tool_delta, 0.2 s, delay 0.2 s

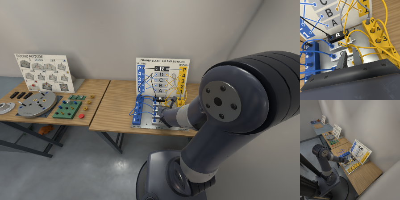R 110 570 390, 10 70 71, 99 0 -15, 20. Base. Camera 662, 0 78 63, 100 0 0

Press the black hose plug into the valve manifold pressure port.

R517495455500499500510 B500500500
